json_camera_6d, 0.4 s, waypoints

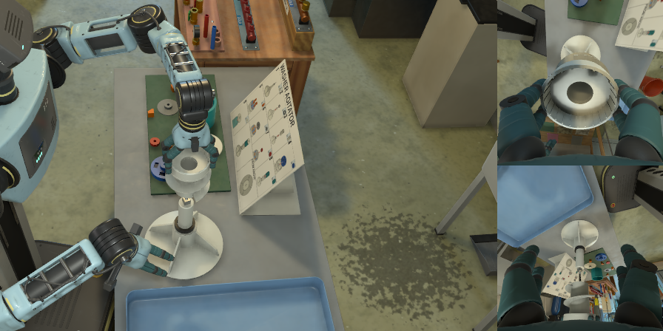R -243 197 1304, 5 25 97, -92 -36 14, 112, tips 19 -66 131, 19 66 131, -19 66 131, -19 -66 131. L -142 -12 1396, -12 61 78, 96 -13 25, 88, tips 19 52 131, 19 -52 132, -19 -52 131, -19 52 132. Base. Camera 1516, 12 -60 -79
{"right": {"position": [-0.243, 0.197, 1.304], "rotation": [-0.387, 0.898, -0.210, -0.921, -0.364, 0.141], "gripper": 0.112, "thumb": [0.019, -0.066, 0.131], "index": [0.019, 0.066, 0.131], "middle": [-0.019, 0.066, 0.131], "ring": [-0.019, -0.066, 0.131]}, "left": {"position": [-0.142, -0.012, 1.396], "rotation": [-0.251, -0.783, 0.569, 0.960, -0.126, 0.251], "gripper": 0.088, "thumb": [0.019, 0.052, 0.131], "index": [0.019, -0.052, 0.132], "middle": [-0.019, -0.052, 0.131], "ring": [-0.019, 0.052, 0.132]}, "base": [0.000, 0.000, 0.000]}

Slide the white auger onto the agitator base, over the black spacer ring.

{"right": {"position": [-0.243, 0.197, 1.304], "rotation": [-0.387, 0.898, -0.211, -0.921, -0.364, 0.142], "gripper": 0.112, "thumb": [0.019, -0.066, 0.131], "index": [0.019, 0.066, 0.131], "middle": [-0.019, 0.066, 0.131], "ring": [-0.019, -0.066, 0.131]}, "left": {"position": [-0.155, 0.052, 1.482], "rotation": [-0.252, -0.778, 0.576, 0.961, -0.130, 0.245], "gripper": 0.073, "thumb": [0.018, 0.017, 0.128], "index": [0.021, 0.002, 0.122], "middle": [-0.017, 0.001, 0.122], "ring": [-0.017, 0.001, 0.124]}, "base": [0.000, 0.000, 0.000]}
